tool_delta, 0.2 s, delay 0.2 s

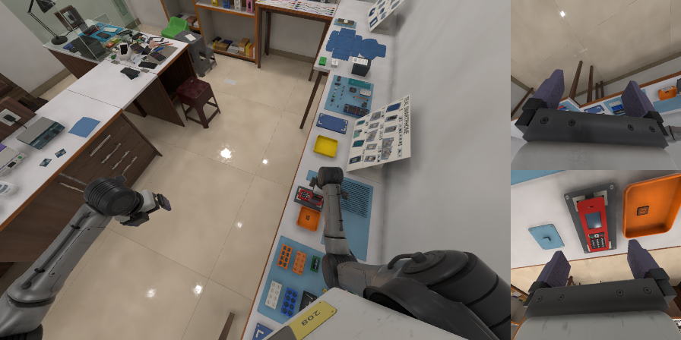R 290 773 275, 0 100 0, -37 0 -93, 94. L -341 561 125, 0 100 0, 88 0 48, 94. Base. Camera 889, 0 89 45, 100 0 0

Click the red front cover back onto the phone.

done
